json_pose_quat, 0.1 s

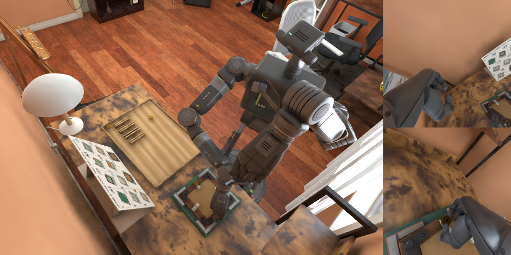R 499 40 56, -1 1 -100, 93 37 0, 10, tips 17 29 107, 18 63 108, 7 45 63, -10 42 56, -22 42 51. L 581 35 621, 0 0 -100, -97 25 0, 6, tips 17 -32 106, 18 -62 108, 6 -43 74, -10 -41 66, -22 -39 59. Base. Camera 893 35 1145, -53 -27 -81, -56 82 8
{"right": {"position": [0.499, 0.040, 0.056], "rotation": [0.005, -0.562, -0.827, -0.001], "gripper": 0.010, "thumb": [0.017, 0.029, 0.107], "index": [0.018, 0.063, 0.108], "middle": [0.007, 0.045, 0.063], "ring": [-0.010, 0.042, 0.056], "little": [-0.022, 0.042, 0.051]}, "left": {"position": [0.581, 0.035, 0.621], "rotation": [0.001, -0.613, 0.790, 0.001], "gripper": 0.006, "thumb": [0.017, -0.032, 0.106], "index": [0.018, -0.062, 0.108], "middle": [0.006, -0.043, 0.074], "ring": [-0.010, -0.041, 0.066], "little": [-0.022, -0.039, 0.059]}, "base": [0.000, 0.000, 0.000]}

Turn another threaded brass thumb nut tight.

{"right": {"position": [0.498, 0.040, 0.054], "rotation": [0.003, -0.750, -0.661, -0.003], "gripper": 0.000, "thumb": [0.018, 0.039, 0.102], "index": [0.019, 0.052, 0.103], "middle": [0.007, 0.045, 0.062]}, "left": {"thumb": [0.017, -0.032, 0.107], "index": [0.017, -0.062, 0.108], "little": [-0.021, -0.039, 0.059]}}
